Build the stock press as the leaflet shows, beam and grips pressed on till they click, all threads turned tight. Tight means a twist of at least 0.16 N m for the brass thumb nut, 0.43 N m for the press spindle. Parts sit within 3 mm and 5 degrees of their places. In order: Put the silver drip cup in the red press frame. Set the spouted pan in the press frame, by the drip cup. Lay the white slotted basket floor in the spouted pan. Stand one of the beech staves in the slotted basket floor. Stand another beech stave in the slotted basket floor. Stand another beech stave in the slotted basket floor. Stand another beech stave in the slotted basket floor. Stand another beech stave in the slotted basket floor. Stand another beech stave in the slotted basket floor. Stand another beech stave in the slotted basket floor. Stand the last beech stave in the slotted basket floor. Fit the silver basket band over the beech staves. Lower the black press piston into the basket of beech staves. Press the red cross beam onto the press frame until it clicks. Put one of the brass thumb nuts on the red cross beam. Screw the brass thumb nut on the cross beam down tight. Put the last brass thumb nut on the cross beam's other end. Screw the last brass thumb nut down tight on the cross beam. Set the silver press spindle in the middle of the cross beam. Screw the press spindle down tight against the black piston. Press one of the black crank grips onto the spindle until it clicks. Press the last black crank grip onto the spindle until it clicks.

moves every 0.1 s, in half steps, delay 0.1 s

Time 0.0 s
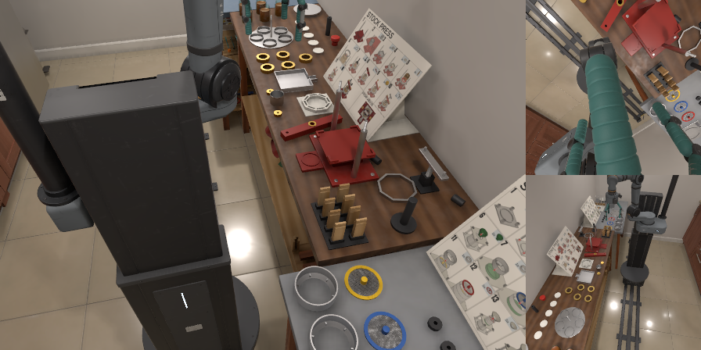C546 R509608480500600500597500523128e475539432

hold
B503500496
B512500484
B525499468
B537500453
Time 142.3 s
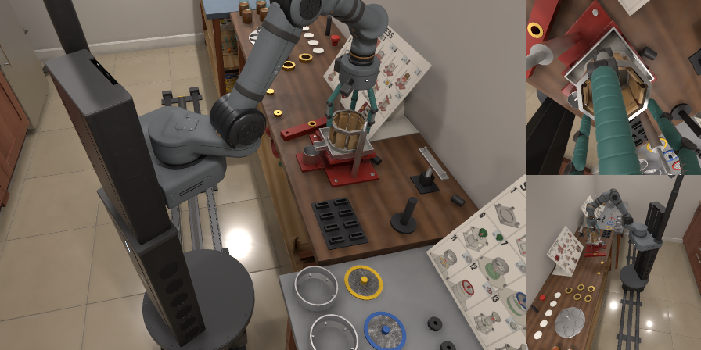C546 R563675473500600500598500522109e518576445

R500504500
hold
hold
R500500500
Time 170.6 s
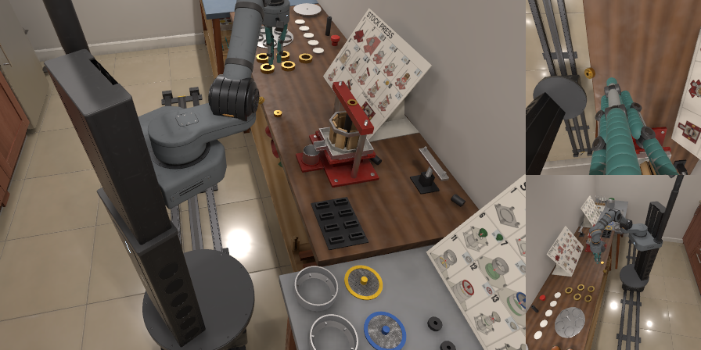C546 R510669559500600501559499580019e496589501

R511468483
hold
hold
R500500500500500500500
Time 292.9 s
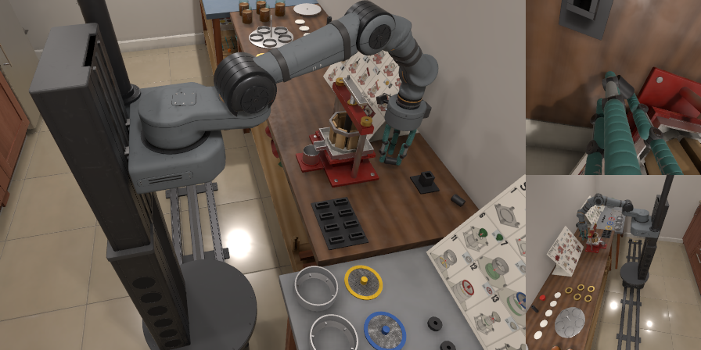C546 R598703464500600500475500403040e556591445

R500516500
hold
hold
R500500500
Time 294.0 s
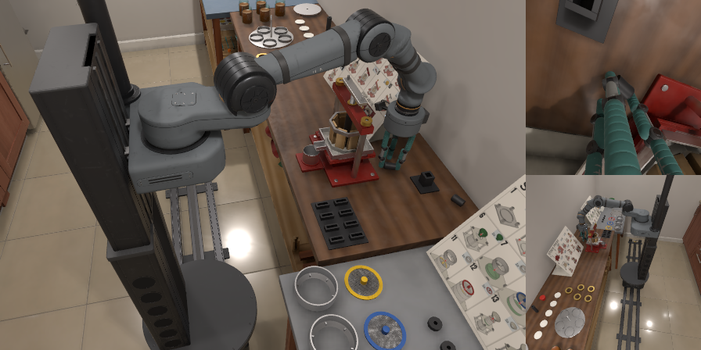C546 R598707463500600500476500403040e557596445

hold
hold
hold
hold
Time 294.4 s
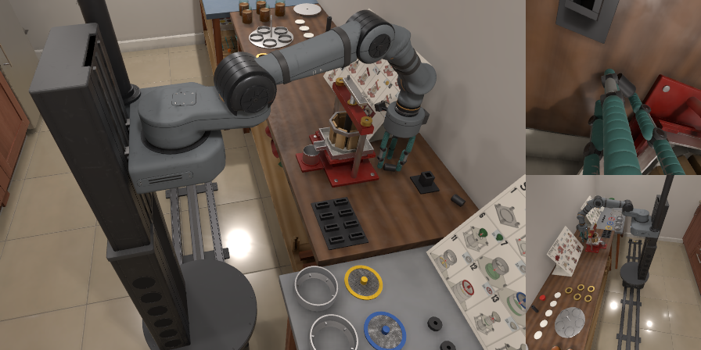C546 R598708464500600500476500403052e557597445

R500490500
R500474500
R500454500500502500500
R498442499500506500500
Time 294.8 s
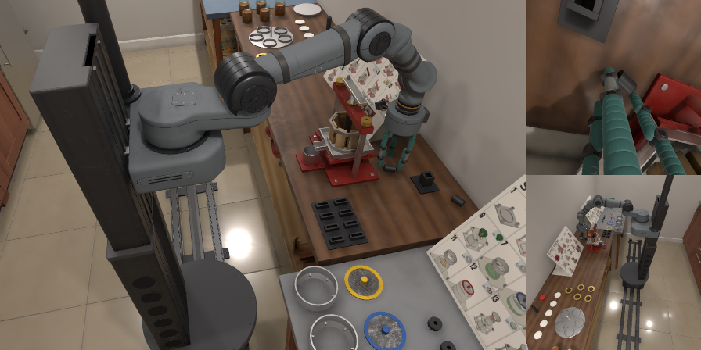C546 R598705464500600500476500403052e557594445

R498442496500516500500
R496452492500526500491e488466483
R496470489500532500500e493476486
R496488489500534500500e498488493
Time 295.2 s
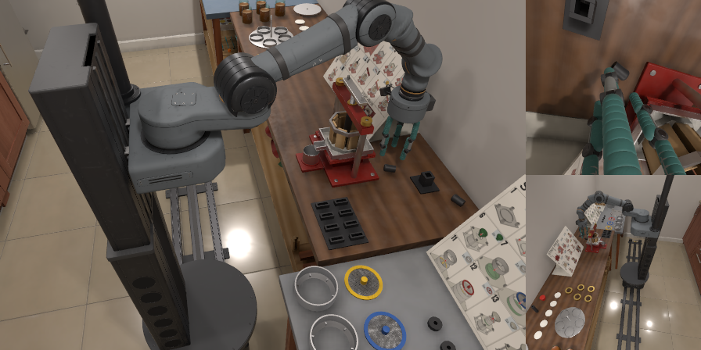C546 R598693463500600500466500406052e554585443

R495500493499536502500
R495510493499536502500
R496526492500532500500
R496540492501528498500
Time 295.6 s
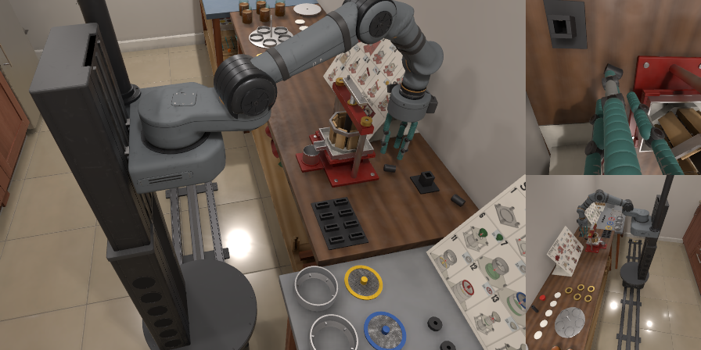C546 R597693461500600499442499418043e554584442

R497540495500516500500
R498530499500506500500
R500516500
hold
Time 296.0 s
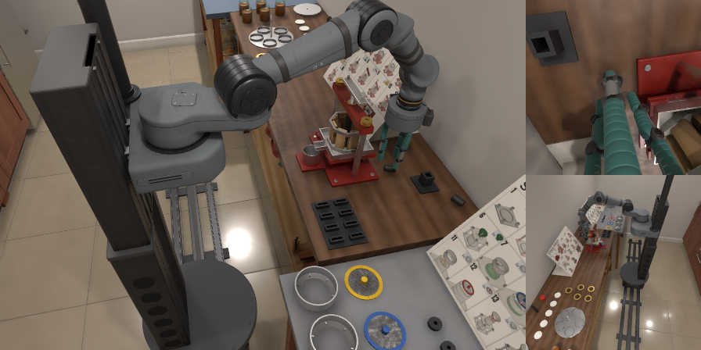C546 R596700460500600500432500427043e556588442

hold
hold
R500506497500498500500
R498512493500496500500
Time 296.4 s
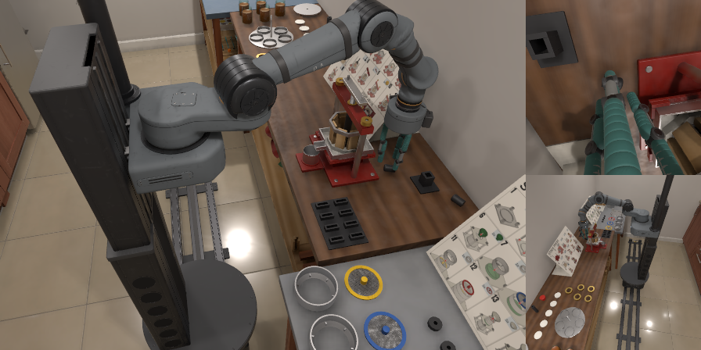C546 R596701460500600500432500427043e556588442

R498524490500496500500
R499532492500496500500
R501530496
R500522500
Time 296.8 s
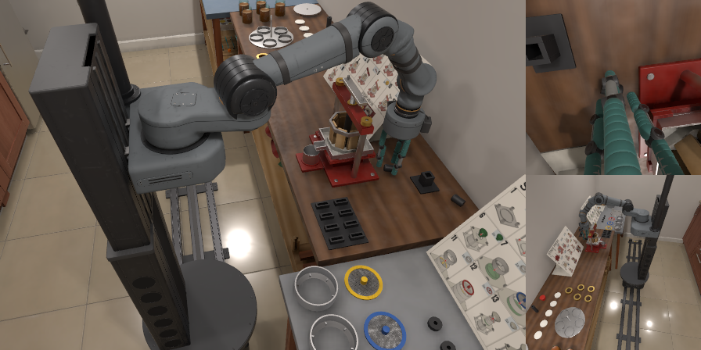C546 R596706458500600500434500425043e557592441

hold
R500502500500500500460
R500500500500500500460
R501500498500500500490
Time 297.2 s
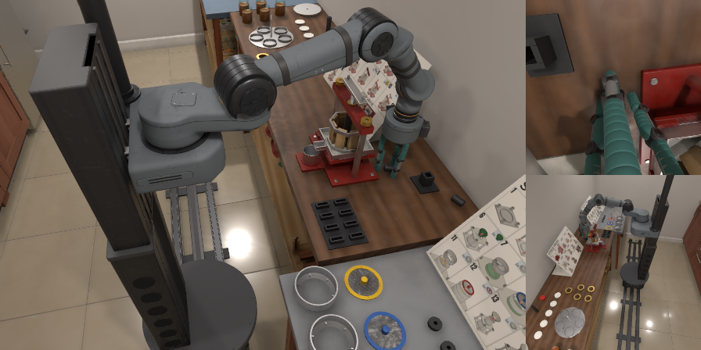C546 R596708458500600500434500425043e557594441

R500500500500500500460
hold
hold
hold
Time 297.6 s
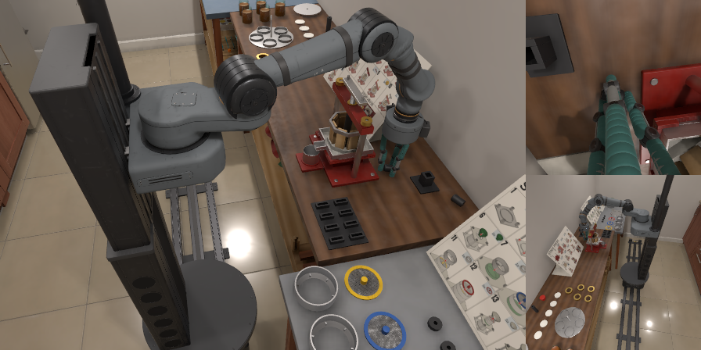C546 R596708458500600500434500425027e557594441

hold
R500496500
R500486500
R500470500
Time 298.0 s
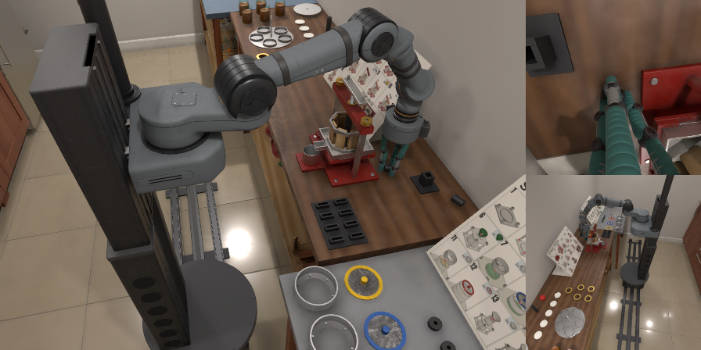C546 R596708458500600500434500425026e557593441

R500444500
R498420499499498502500
R497402500497496500500
R495394503496492499500
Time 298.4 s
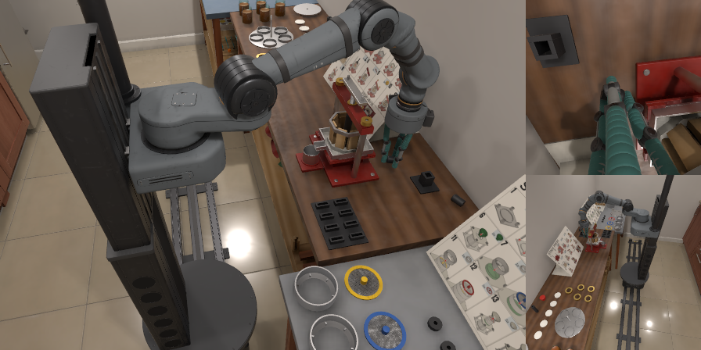C546 R596697458500600500435500424026e555585440

R493390505493488496500
R492390506490484497500
R488392511485480496500
R485398511482474493500
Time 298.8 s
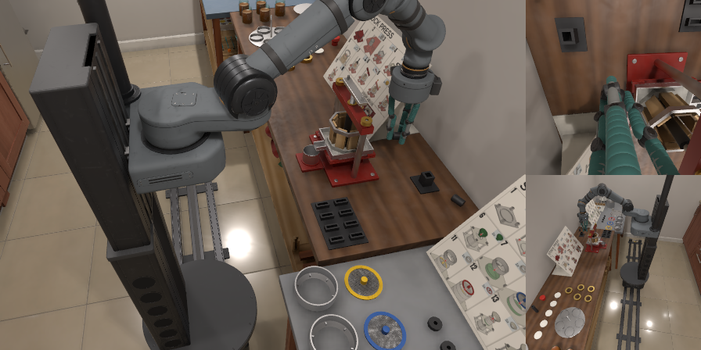C546 R595673459504600496441499419026e547569440

R484410513481470492500
R484422513480470493500
R484436513478470495500
R486448514477470496500
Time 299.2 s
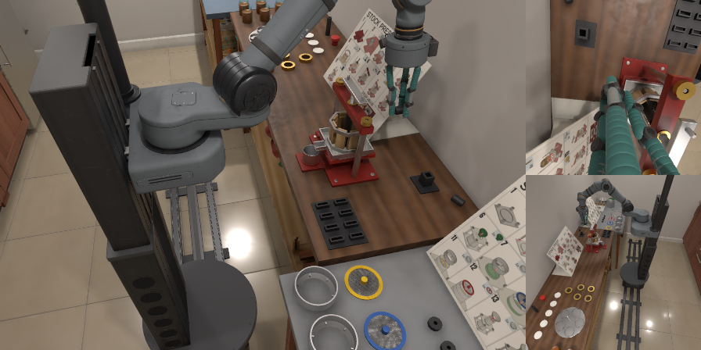C546 R592653461512598485458491409026e537558444

R483458514477470496500
R484462513475470495500
R484468513476470498500
R484472513474470500500
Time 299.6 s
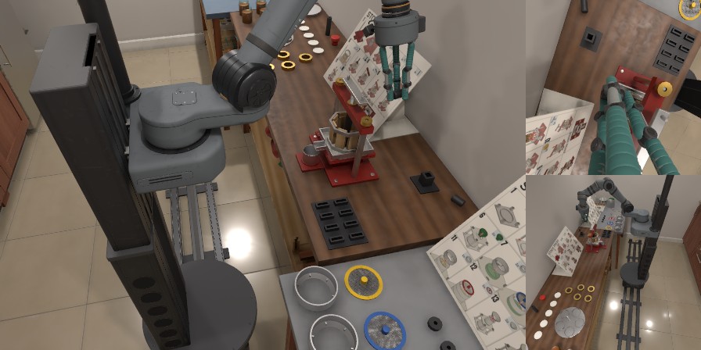C546 R588643464520594472479477405026e530554450

R484478513474472500500
R483482514474472500500
R483484514474472500500
R484486513473472501500
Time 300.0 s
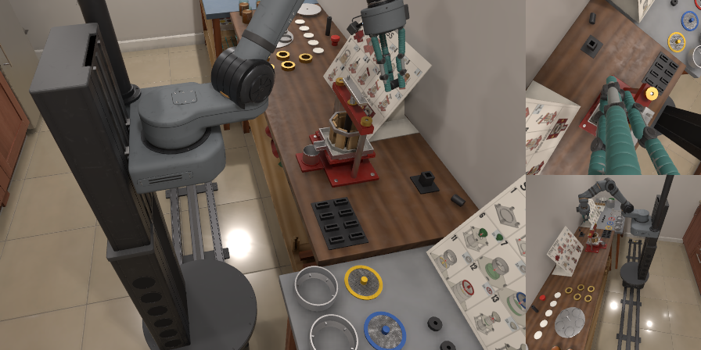C546 R585638467528588461500459409026e525553457

R484490513472474503500
R484492513472476503500
R483494514471476504500
R483494514471476504500
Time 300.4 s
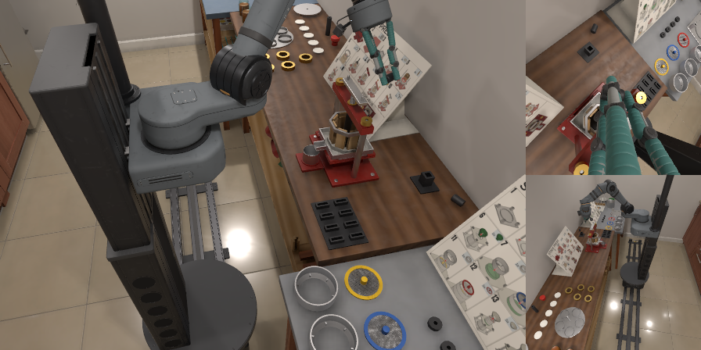C546 R581636469536579450518442420026e520554464

R484496513469476506500
R483498512471478507500
R484498513471480507500
R484498513470480508500
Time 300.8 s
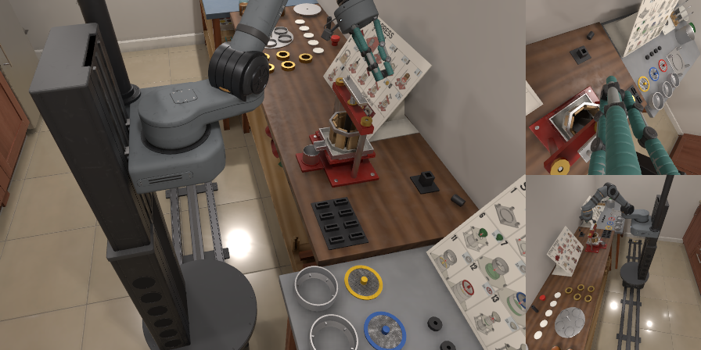C546 R578635472543569441533427440026e517557473

R483498514467480509500
R483500514467482509500
R483498514468482507500
R483498514468484510500
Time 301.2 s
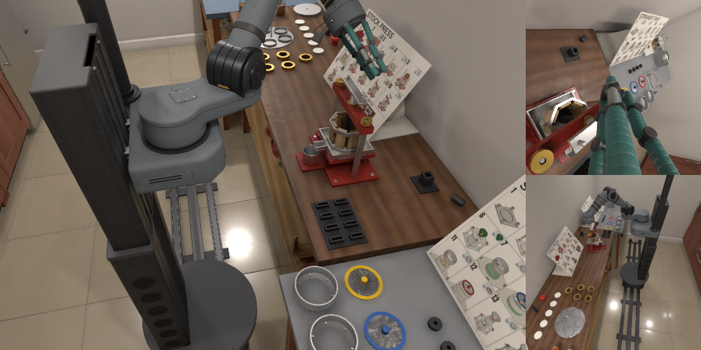C546 R574634475548556433545418464026e514561482

R481498513467484512500
R484500513467486512500
R484500513465486510500
R483500514465488510500
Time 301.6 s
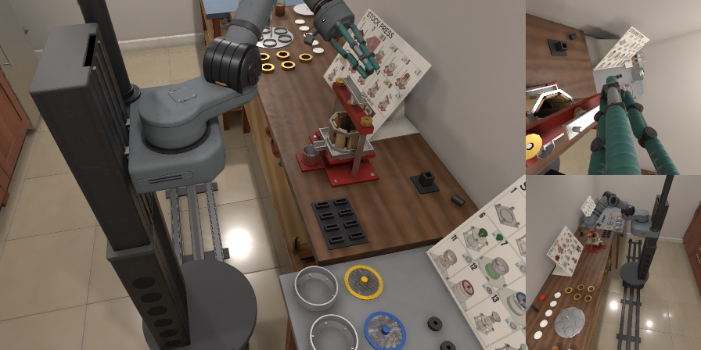C546 R571634478553543427555417490026e511567490

R483498514467488512500
R483500514467490512500
R483500514466492513500
R483502514464492512500
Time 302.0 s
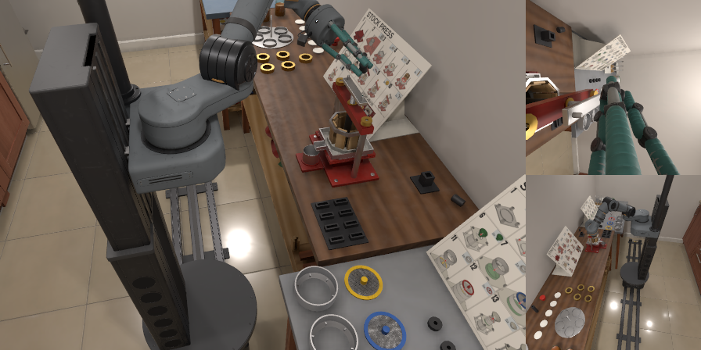C546 R567634481556529422561423516026e508574498

R483502514464492512500
R483504514466494513500
R483506514466496513500
R483510514466498513500
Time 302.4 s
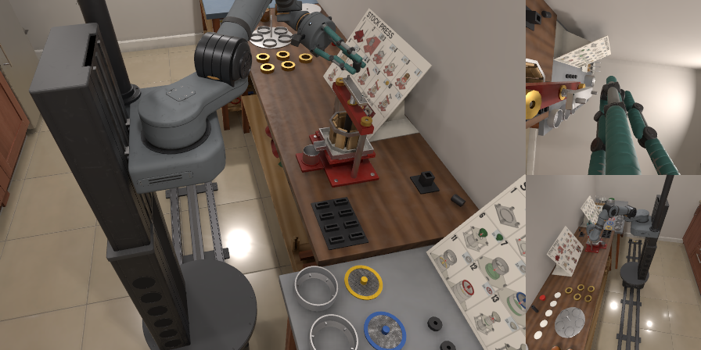C546 R563634484558513420567436538026e505582506

R487514510474498509500
R492518506485498506500
hold
R500504500499500502500
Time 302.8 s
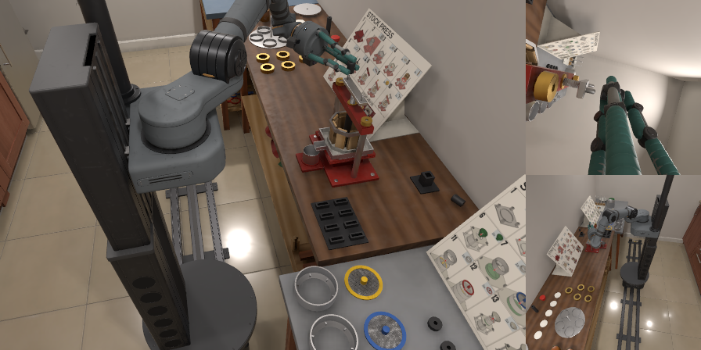C546 R560637487559502419570450550026e503591510

hold
hold
R499504502503500500500
R497506500504500501500
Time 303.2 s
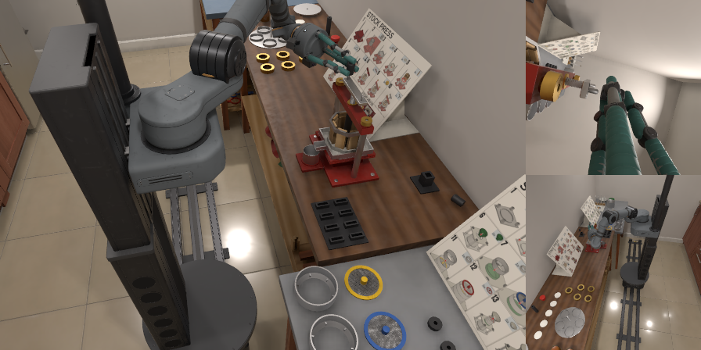C546 R560638487559502419571450550026e503592511

R498508499
R500510500
R500512500
R500514500
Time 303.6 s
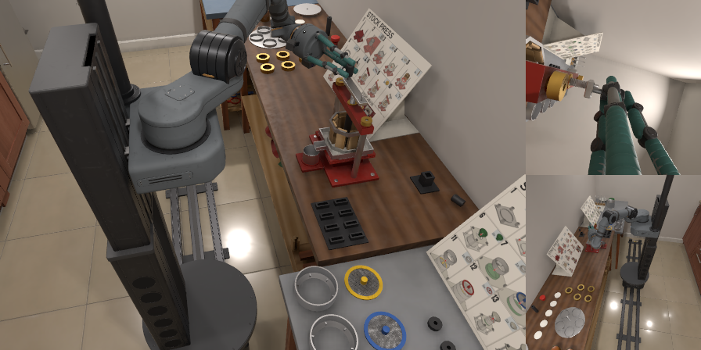C546 R560639487559503419571450549026e503592511

R500510500
hold
hold
hold
R500504500
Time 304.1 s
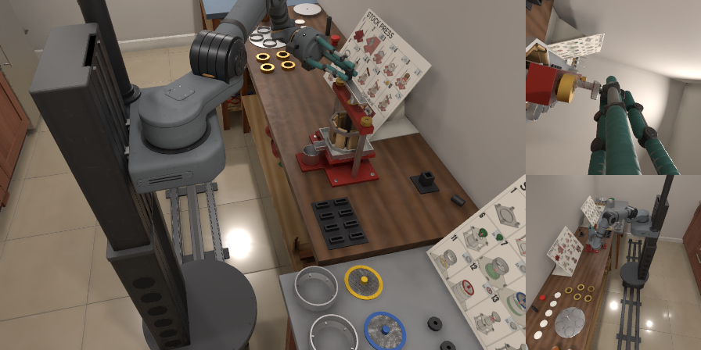C546 R560641487559503419571450549026e503594511

R500510500
R500512500
R500514500
R500518500502500501500
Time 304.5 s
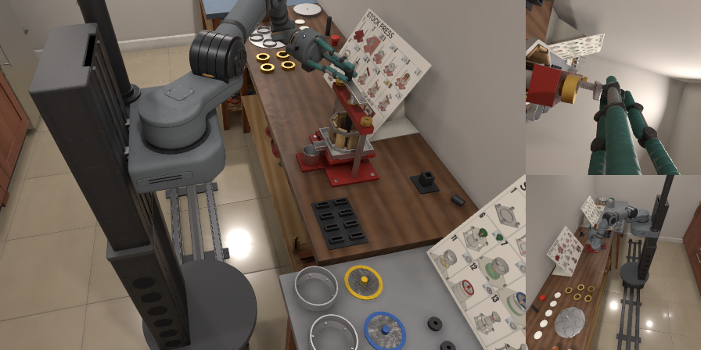C546 R560642487559503419570449550026e503595511

R500520500
R500520500
hold
hold
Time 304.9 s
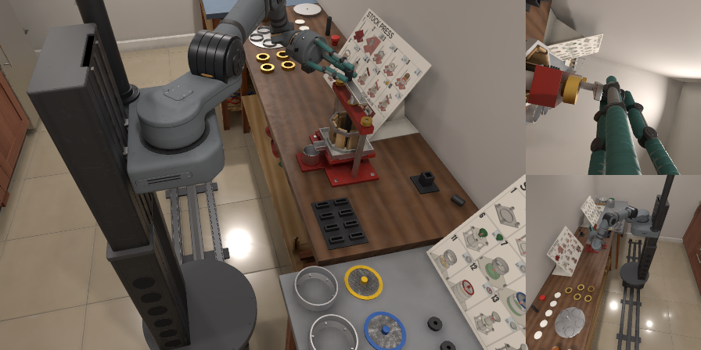C546 R560643487560501420569449551026e503597511

R500510500
R500502500
R500496500
R500492500
hold
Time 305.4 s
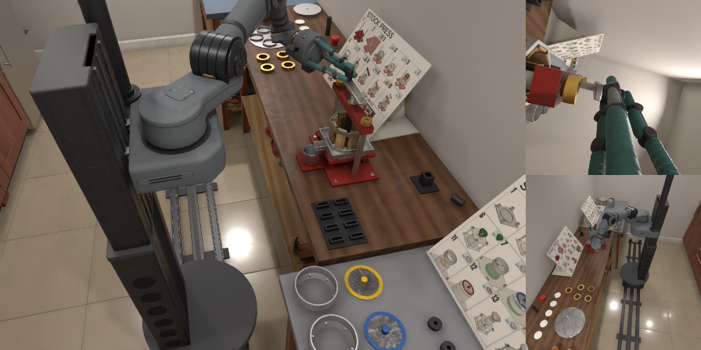C546 R560642487559502419570449550026e503595511

hold
hold
R499496502
R499500502498500499511
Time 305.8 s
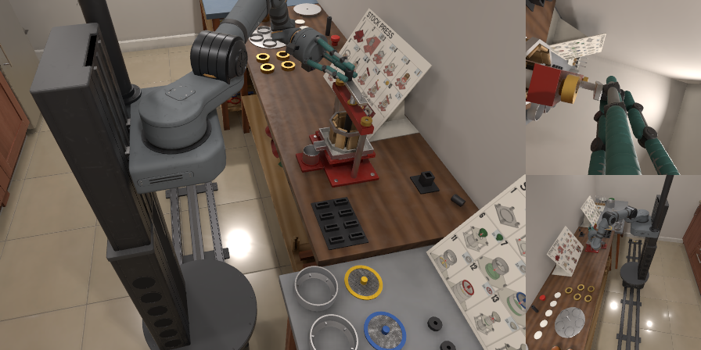C546 R560642487559504419571450549026e503594511

hold
hold
hold
R500500500
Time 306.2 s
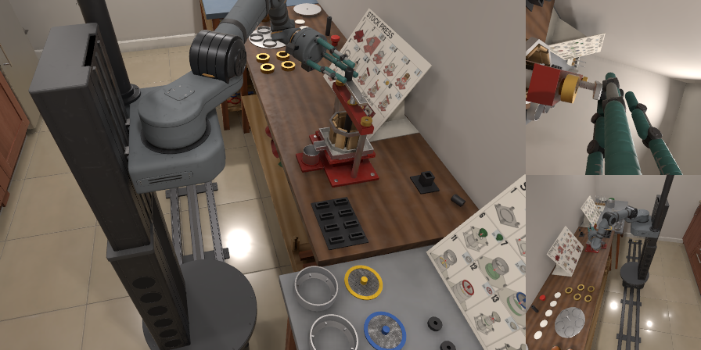C546 R560642487559503419571450549037e503595511

R495494506
R488488514
R484478523
R482468524
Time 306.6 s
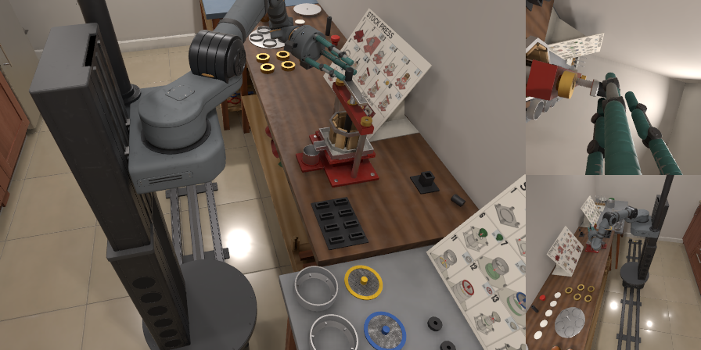C546 R558640489559503419571450550037e502594512

R490456515
R496448505
R500456497
R498470499
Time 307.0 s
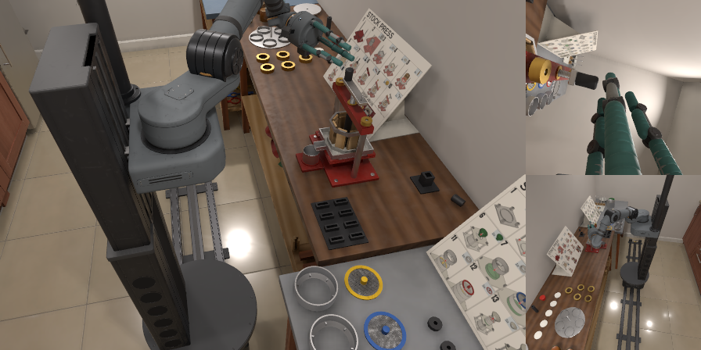C546 R556631492559504419571450549037e499588512

R500486500
hold
hold
R500500500
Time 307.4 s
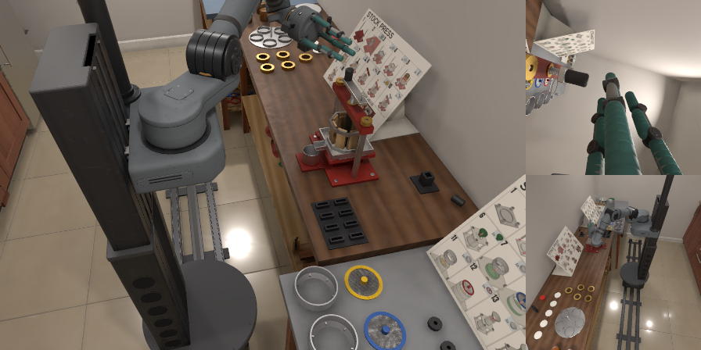C546 R556628492559503419571450549037e498585511

R500498500
hold
R500498500e501502496
Re498506493
Re496508492
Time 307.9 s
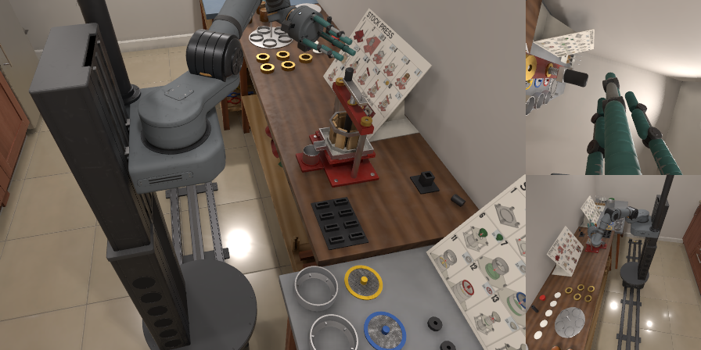C546 R556628492559503419571450549037e498585511

Re496508492
Re496510492
Re494514492
Re494516492
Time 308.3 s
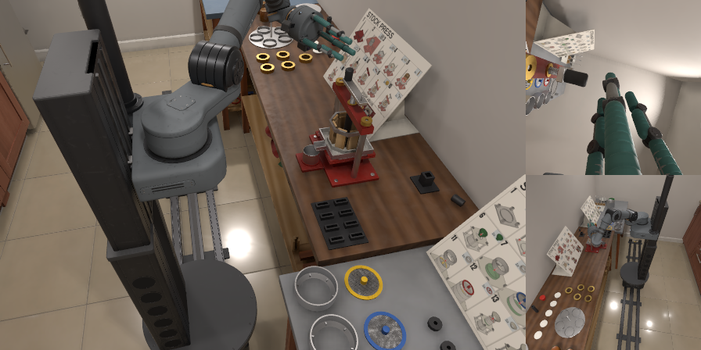C546 R556628492559504419571450549037e498587509

Re495516491
R500500500e496514492
Re495514493
Re497512495
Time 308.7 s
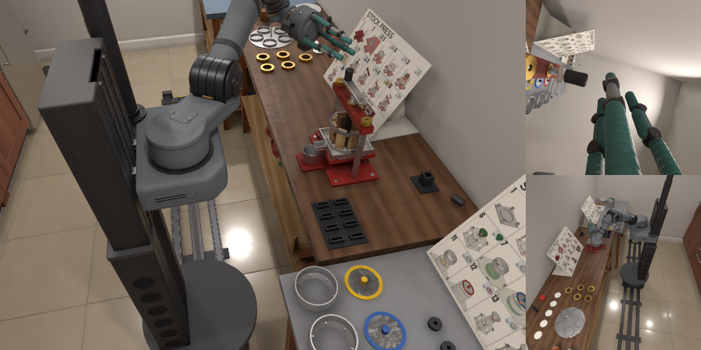C546 R556628492559504419571450549037e496590507

Re497510497
R500502500
hold
hold
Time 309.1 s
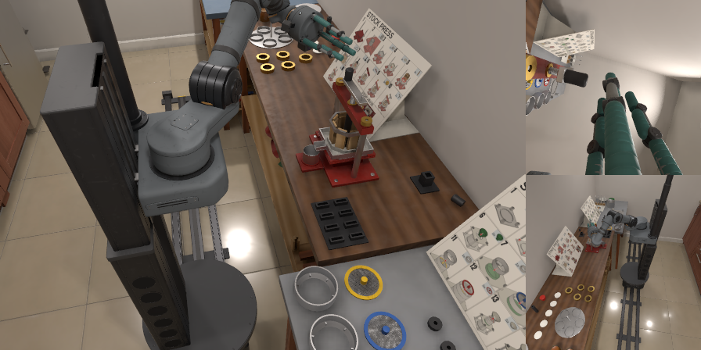C546 R556628492559504419571450549037e496592506

R508494496504500501500
R522490489509500505500
R545496477517500511500
R565508466524500518500
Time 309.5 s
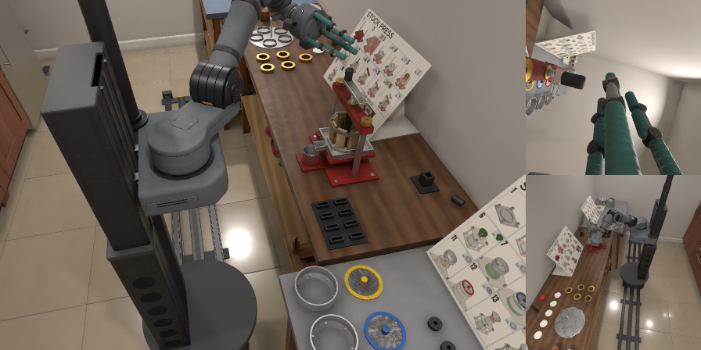C546 R558627491559507419572449548037e497590504

R577518460530500523500
R583524460532498524500
R582528461532498524500
R580532460532498524500
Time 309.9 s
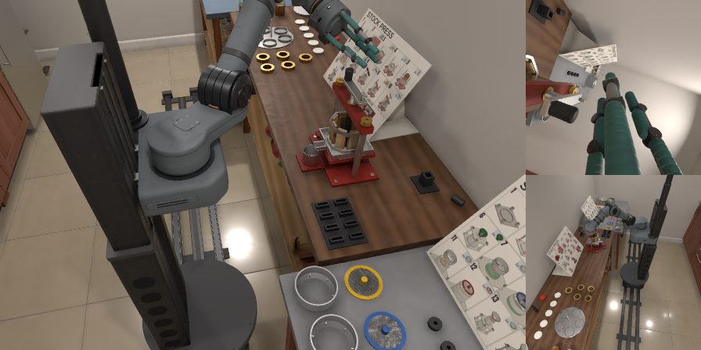C546 R574630483556531423579452538037e507583493

R586538457533498523500
R587544452532500521500
R585550448529500521500
R582558448526498519500
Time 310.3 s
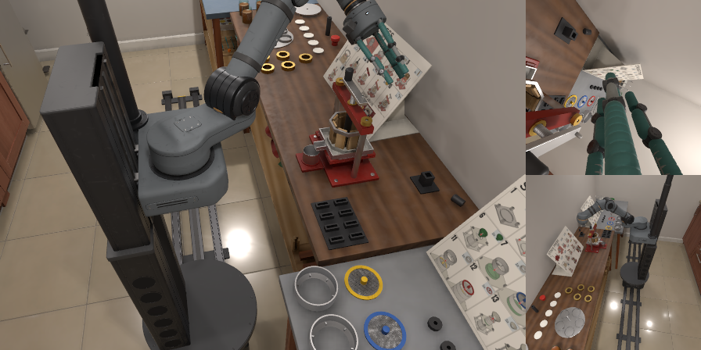C546 R592638473548557433587459527037e520581480

R576564446521498515500
R570570444518498513500
R564576442515498510500
R559580442512498507500
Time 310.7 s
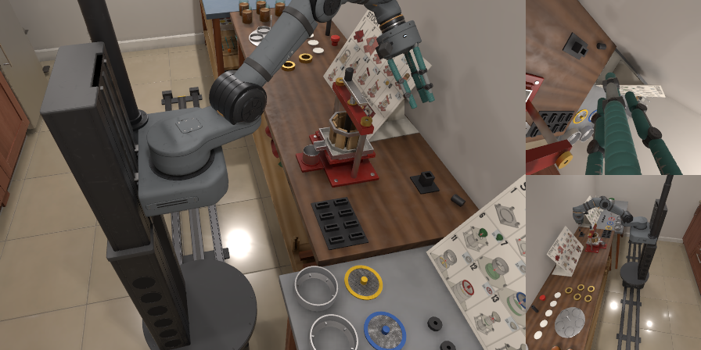C546 R608651462540572444592466521037e533585468

R553584443509498505500
R550586443
R546588442
R543590442
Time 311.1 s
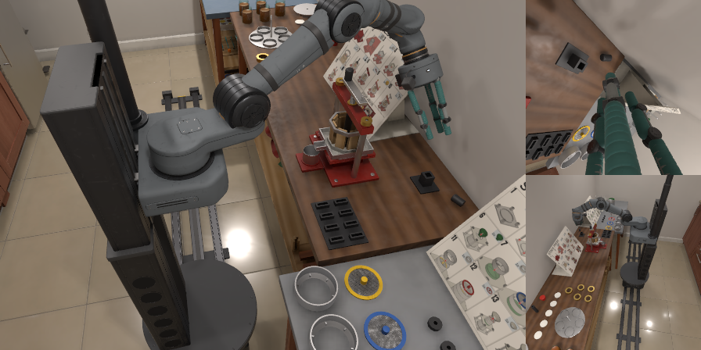C546 R620669450537577449593468519037e544594460

R541590441
R540590442
R539584444
R535576451
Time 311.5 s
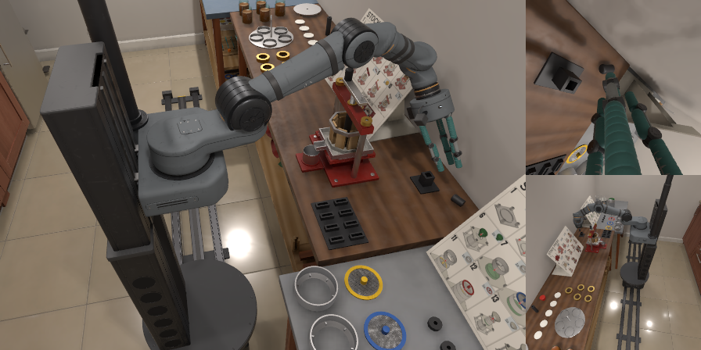C546 R630687437537577449593468519037e553607453

R525556464500498500500
R515536479
R506516492
R501506498
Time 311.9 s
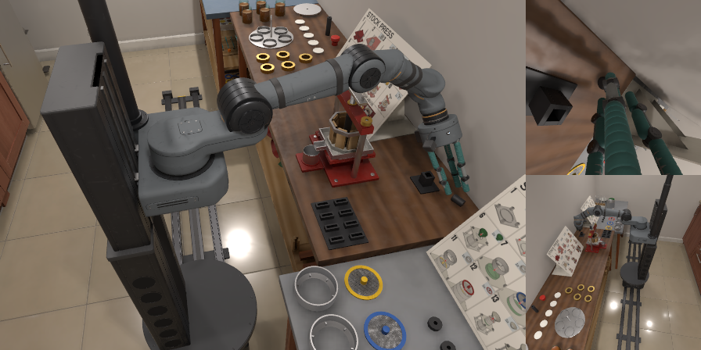C546 R636700429537578449593469520037e557618449

hold
hold
hold
hold
R501504496501500498500
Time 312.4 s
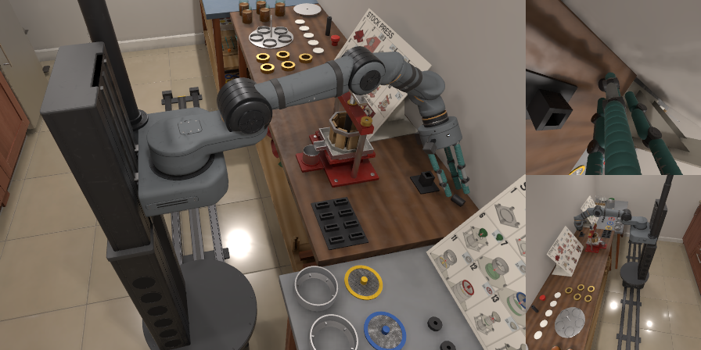C546 R636700429537577449593468520037e558619448

R505510491504498495500
R510520485
R511524483503498497500
R512524486
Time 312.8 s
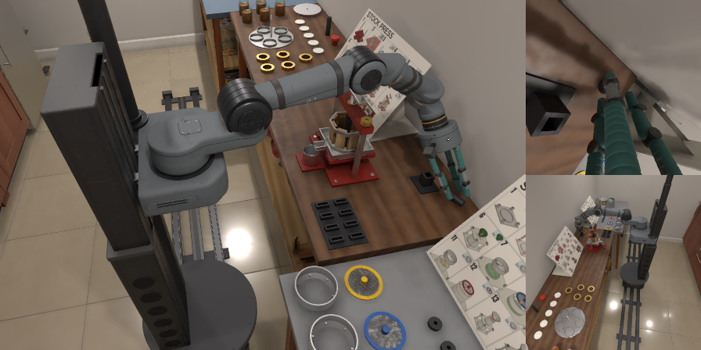C546 R637703427539577451592466520037e558619447

R508516491
R504506495
R503504497500500500463
hold
